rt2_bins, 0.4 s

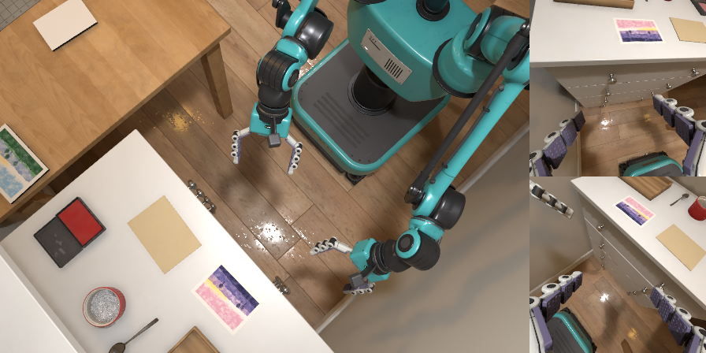R 612 31 895, 48 35 -81, 59 -80 0, 116. L 657 316 830, 55 -25 -80, 0 -95 31, 116. Camera 754 186 1933, -12 -13 -98, -74 67 0

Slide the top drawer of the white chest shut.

1 128 128 128 128 128 128 1 128 128 128 128 128 128 0
